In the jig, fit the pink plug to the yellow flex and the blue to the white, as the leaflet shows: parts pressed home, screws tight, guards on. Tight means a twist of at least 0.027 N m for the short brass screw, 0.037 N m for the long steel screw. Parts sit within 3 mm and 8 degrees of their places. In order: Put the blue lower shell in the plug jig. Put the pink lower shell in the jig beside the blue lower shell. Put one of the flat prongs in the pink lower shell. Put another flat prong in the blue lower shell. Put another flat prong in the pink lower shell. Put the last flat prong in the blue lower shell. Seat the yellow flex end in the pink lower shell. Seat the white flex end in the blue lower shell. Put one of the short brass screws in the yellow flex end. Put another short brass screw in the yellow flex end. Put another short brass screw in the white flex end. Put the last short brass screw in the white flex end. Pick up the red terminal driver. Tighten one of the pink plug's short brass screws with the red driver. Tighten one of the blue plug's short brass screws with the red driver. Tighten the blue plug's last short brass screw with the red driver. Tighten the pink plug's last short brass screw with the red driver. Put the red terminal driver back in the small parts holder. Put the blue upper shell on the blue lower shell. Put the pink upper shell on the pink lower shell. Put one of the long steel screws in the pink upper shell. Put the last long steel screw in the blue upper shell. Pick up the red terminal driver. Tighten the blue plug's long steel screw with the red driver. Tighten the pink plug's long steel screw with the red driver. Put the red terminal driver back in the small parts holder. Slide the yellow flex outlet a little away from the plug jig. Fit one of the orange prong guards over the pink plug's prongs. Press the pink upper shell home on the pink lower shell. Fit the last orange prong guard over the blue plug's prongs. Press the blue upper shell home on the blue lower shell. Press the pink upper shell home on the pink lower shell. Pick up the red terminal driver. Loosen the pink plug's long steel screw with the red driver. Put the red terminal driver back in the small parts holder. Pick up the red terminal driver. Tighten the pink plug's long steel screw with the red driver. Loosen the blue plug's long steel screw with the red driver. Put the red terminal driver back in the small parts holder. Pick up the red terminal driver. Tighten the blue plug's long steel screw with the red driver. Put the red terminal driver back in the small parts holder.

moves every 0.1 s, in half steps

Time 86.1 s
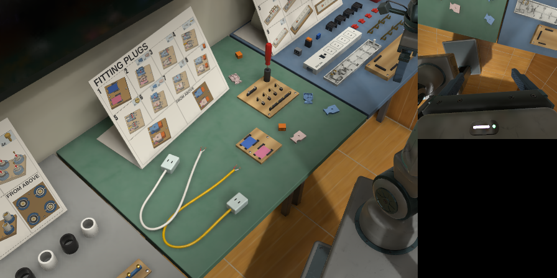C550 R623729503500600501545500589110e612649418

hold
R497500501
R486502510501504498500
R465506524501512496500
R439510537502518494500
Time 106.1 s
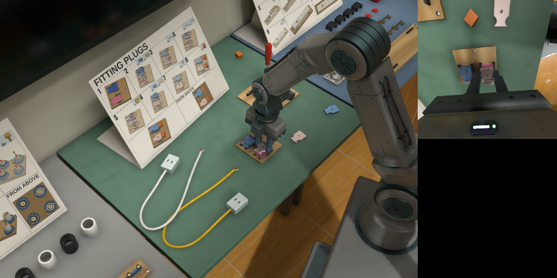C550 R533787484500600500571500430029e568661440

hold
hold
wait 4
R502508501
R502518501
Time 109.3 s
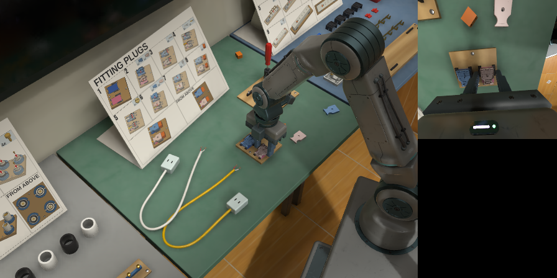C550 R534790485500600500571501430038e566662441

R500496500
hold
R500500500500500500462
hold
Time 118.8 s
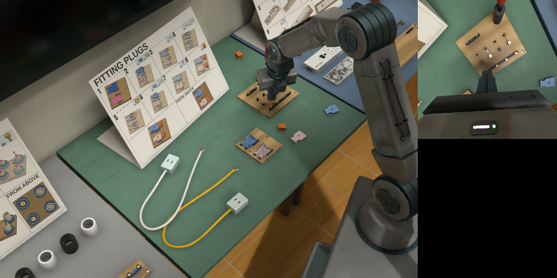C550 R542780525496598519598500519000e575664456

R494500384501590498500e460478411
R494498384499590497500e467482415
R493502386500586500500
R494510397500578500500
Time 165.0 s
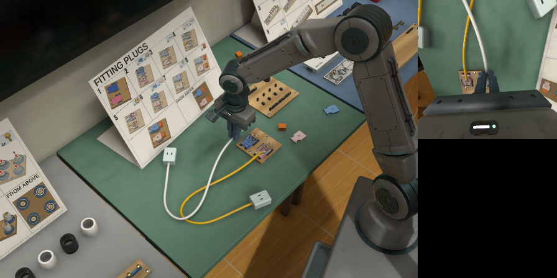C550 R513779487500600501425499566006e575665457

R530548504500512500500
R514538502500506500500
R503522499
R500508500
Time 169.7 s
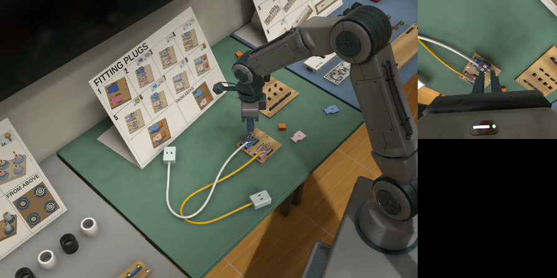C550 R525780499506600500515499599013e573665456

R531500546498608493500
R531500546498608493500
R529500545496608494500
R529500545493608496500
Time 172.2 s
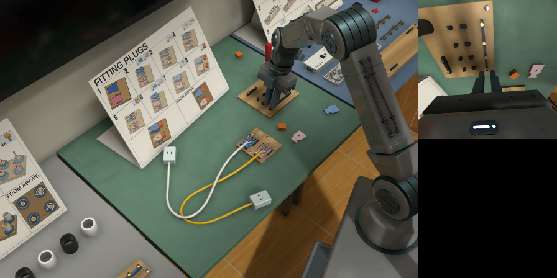C550 R542786526485598486571500430013e571674469

R500514500
hold
hold
hold
R498502499
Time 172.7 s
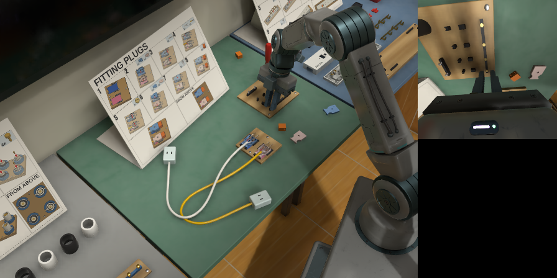C550 R542788526485598486571500430013e571675470

R498504499
hold
hold
R501500498502500501497
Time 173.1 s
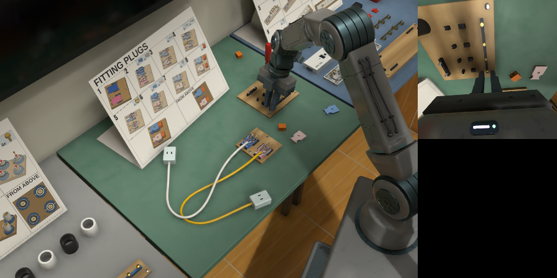C550 R541789526485598486571500430013e571675470

R500500500502500501497
R500500500500500500497
R500500500500500500497
hold
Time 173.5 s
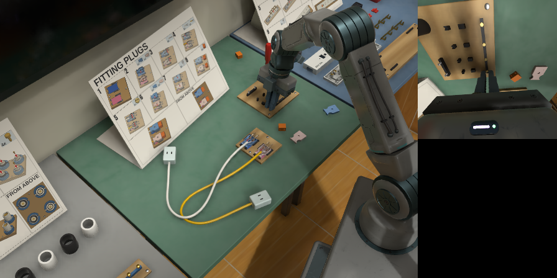C550 R541789526485598486571501430006e571675470

R500500500500500500497
hold
hold
R500500500500500500506
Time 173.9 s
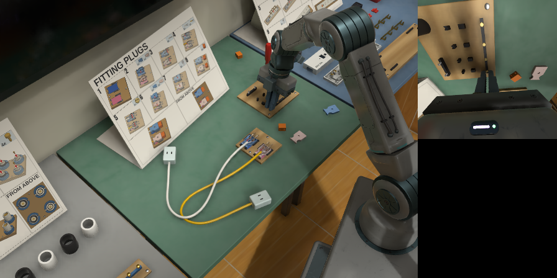C550 R541789526485598486571501430005e571675470

hold
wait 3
R500496500
R500490500
R500484500
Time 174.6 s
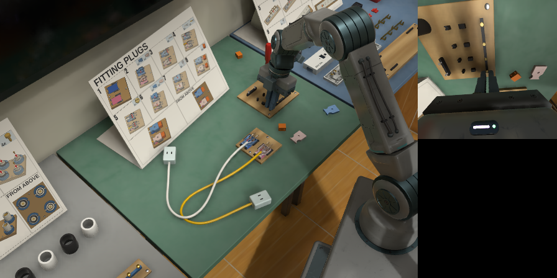C550 R541788526485598486571501430005e571675470

R501480498
R498472487
R495468469
R492472442
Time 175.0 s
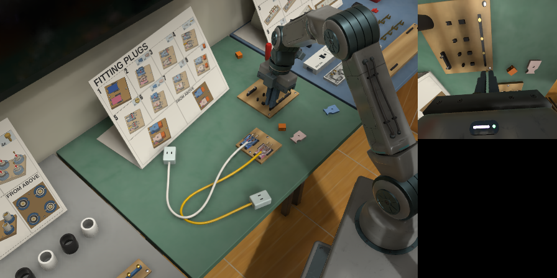C550 R541783523485598486571501430005e572671466

R489480418
R485490405
R485496400
R485500398
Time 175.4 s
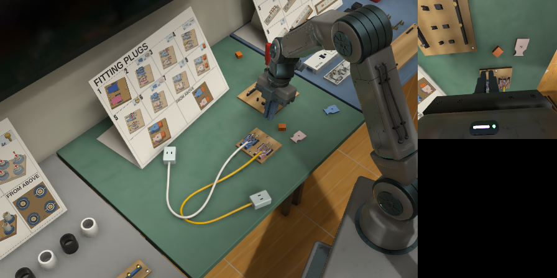C550 R538780505485598487571501430005e574664454

R486504401
R486512409
R488520422
R492524449
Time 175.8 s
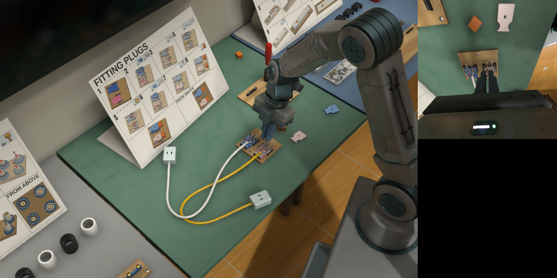C550 R535783487485598486571501430005e575659446

R496524473
R499516491
hold
R500500500
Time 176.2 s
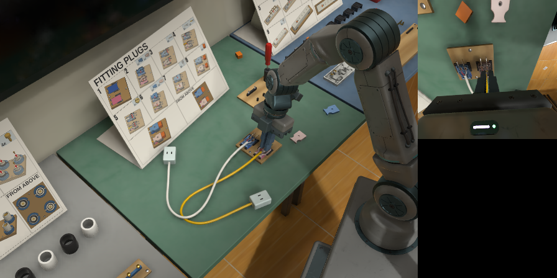C550 R534786483485598486571501430005e574660446

hold
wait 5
R500508500
R500514500
R500514500
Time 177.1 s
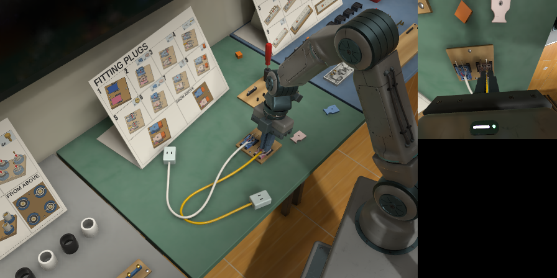C550 R534787483485598486571501430005e573661447

R500508500
R503506499
R502506501
R500504500
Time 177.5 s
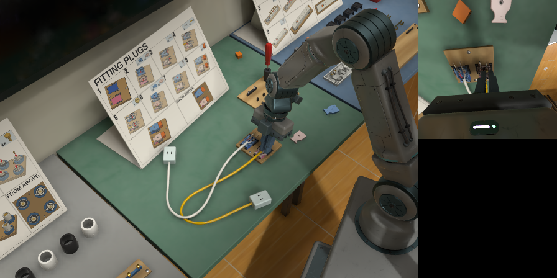C550 R534789483485598486571501430006e573661448

R500502500
hold
hold
R500500500500500500514
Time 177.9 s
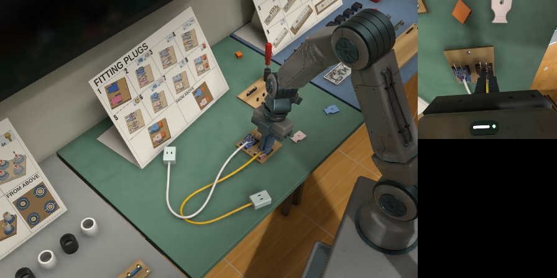C550 R534789483485598486571501430006e572661448

R500500500500500500506
R503500497498500499496
R500500500500500500500
R500500500500500500497
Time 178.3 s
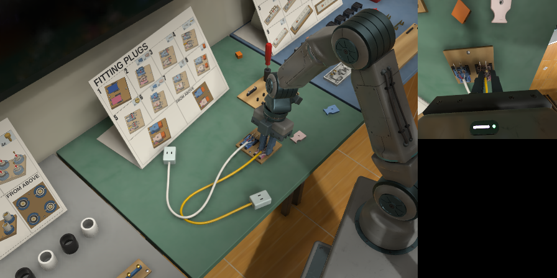C550 R534789483485598486571500430015e572661448

R500496500
R500492500
R499486502
R501478509
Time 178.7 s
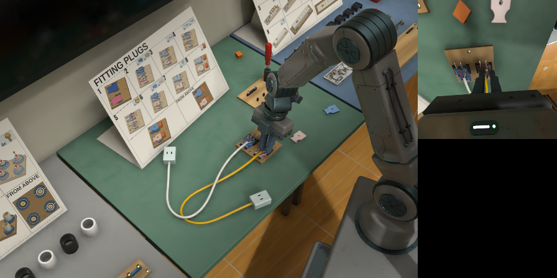C550 R534788483485598486571501430012e573661447

R506464521
R510462546500500500503
R519470576
R524484601
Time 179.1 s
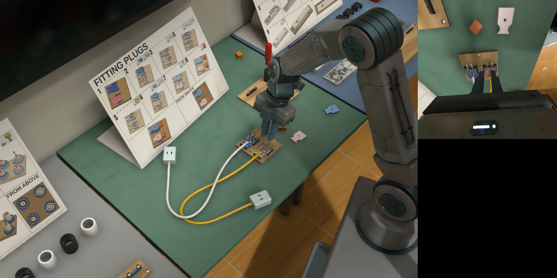C550 R537781492485598486571501430015e575660448

R525494609
R527500610
R527502610
R526504606
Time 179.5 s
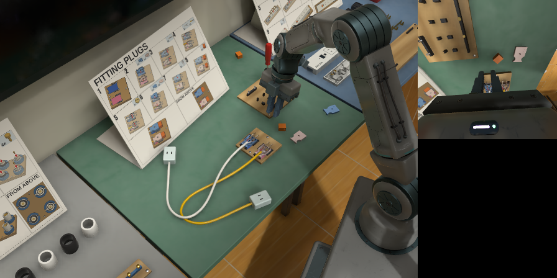C550 R542780514485598485571500430015e574666460

R522512598
R519520578
R512526548
R505520523
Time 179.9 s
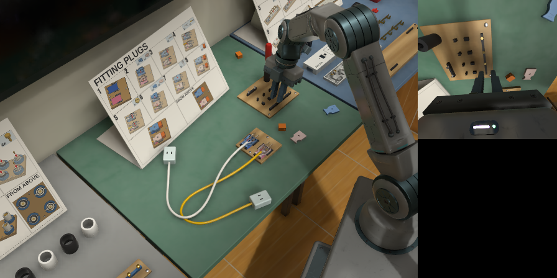C550 R547784530485598485571500430015e573674470

R502510507
R501502503
hold
hold
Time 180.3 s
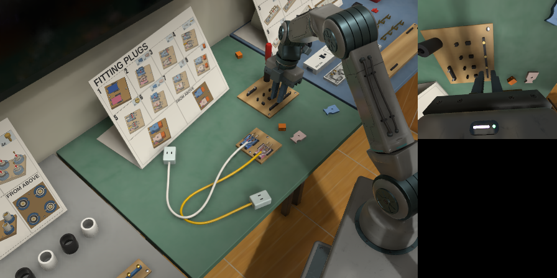C550 R547785531485598486571501430015e573675471

hold
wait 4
R500506500
R500514500
R500518500
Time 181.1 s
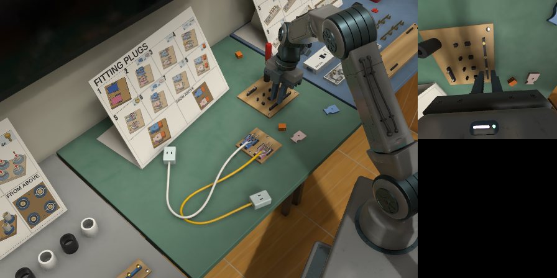C550 R547786531485598486571501430015e573676472

R498514499
R498508499
hold
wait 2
R502500501
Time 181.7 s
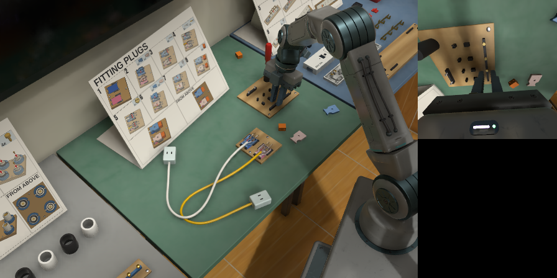C550 R547788531485598486571500430015e572676473

R502502501
hold
R500502500
R500500500500500500496
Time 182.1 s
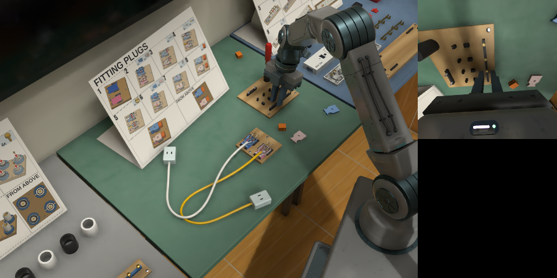C550 R547789531485598486571500430015e572677473

hold
R500500500
R500500500500500500497
hold
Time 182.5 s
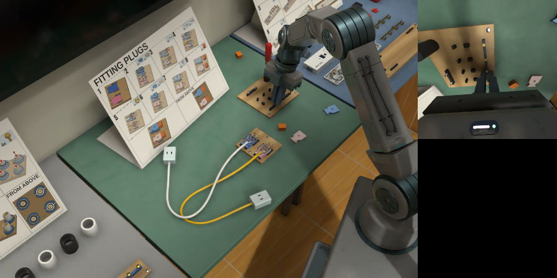C550 R547789531485598486571500430006e572677473

R500500500500500500497
hold
hold
R500500500500500500506
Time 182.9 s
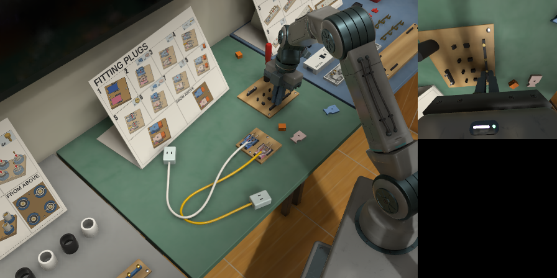C550 R547789531485598486571500430005e572677473

hold
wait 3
R500496500
R500492500
R500484500
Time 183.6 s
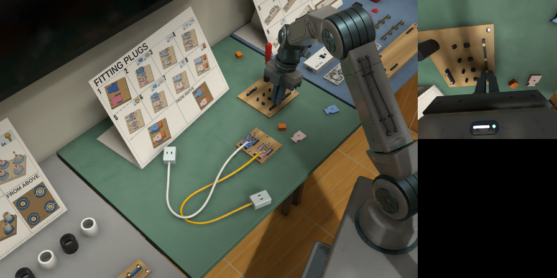C550 R547788531485598486571500430005e572676473

R499478497
R494470485500506500500
R490468467500512500500
R480472439500520500500
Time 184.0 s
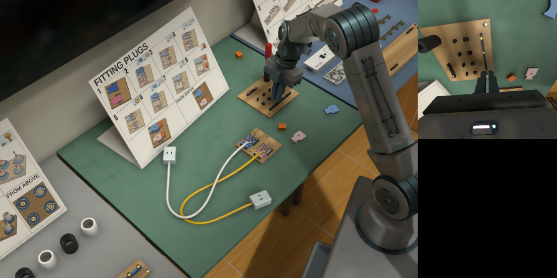C550 R546783528485598487568501427005e573672468

R473480415500528500500
R468490399500532500500
R467496394500534500500
R467500396498534499500
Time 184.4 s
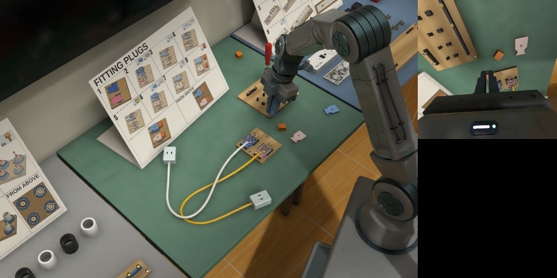C550 R539780509482598491551501414005e573664454

R468504399498534499500
R471512404500530500500
R475518416500526500500
R483524444500518500500
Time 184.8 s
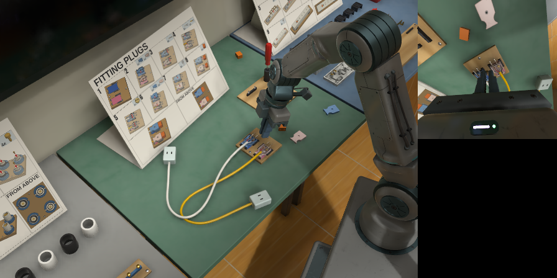C550 R533782490480598495531501405005e574659443

R490526472500510500500
R497518491
hold
R500500500
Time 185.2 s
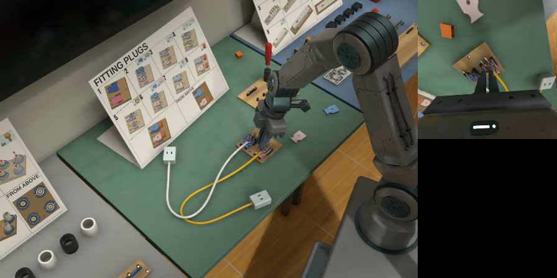C550 R532786486480598495527501404005e572660442

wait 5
R500500500500502500500
hold
hold
R500508500
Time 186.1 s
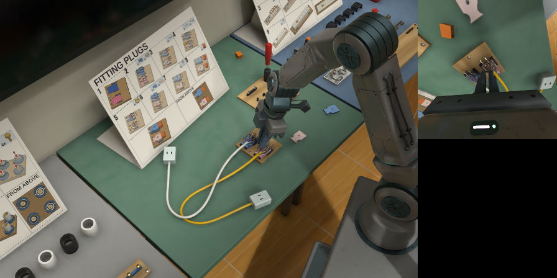C550 R532786486480598496526501403005e572660442

R500514500
R502514501
R500508500
R500506500
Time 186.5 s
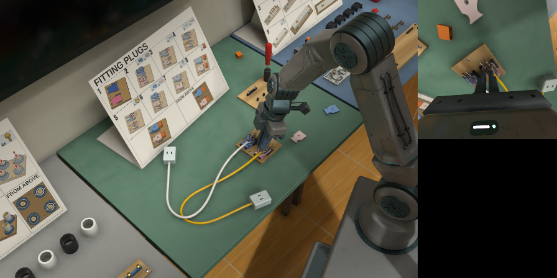C550 R532788486480598496526501403005e571661444

R500508500
hold
hold
R500500500
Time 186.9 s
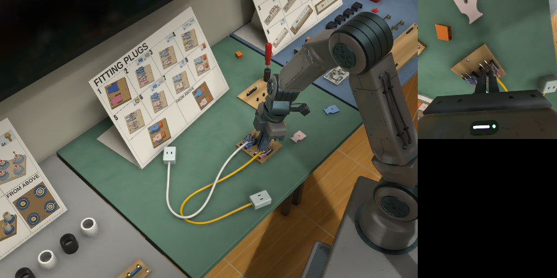C550 R532789486480598496526501403005e570661444

hold
R500500500500500500514
R500500500500500500507
hold
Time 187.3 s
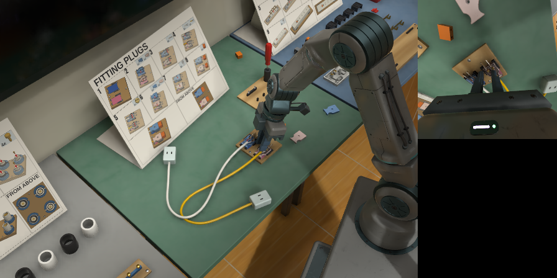C550 R532789487479598496526501403012e570661444

hold
hold
R499498497
R501494498
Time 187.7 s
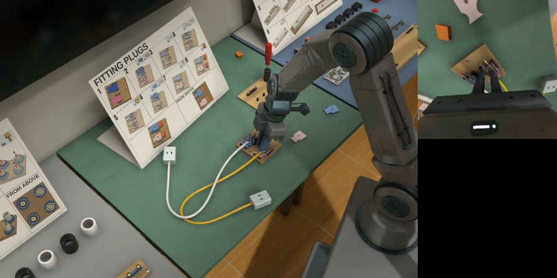C550 R532789486480598496526501403012e570661444

R500490500
R501484503
R503472511500496500500
R510464527500492500500
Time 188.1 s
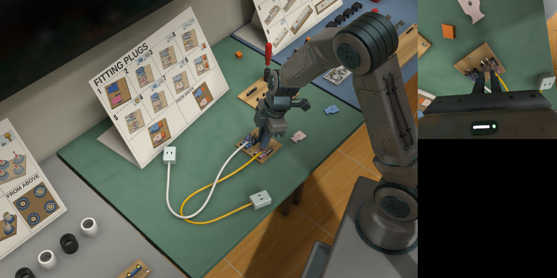C550 R532785488480598495528501404012e572660443

R520466553500484500500e519498519
R528476575500478500500
R533488591500474500500
R536496594498472499500
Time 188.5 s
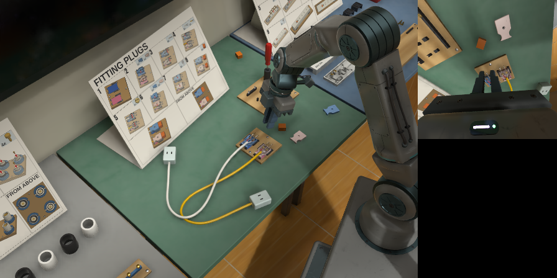C550 R538780503481598492543501410012e575661449

R538500597500472500500
R538500597500472500500
R538500597500472500500
R536504594500472500500
